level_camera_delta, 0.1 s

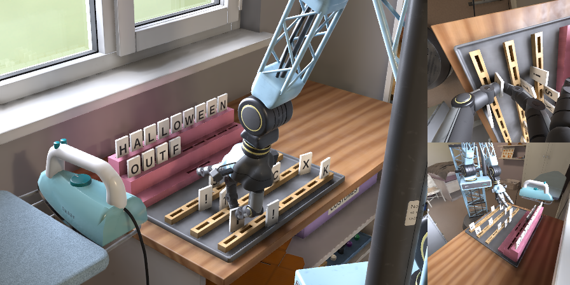R 71 756 1204, -14 96 23, -50 -27 82, 1, tips 0 -8 175, 30 127 155, 0 16 179, -30 127 155. Camera 823, 1 44 90, 100 -2 0

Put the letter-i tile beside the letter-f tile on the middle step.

R500500500500500500499t500511495i500501499m500487495r500501499
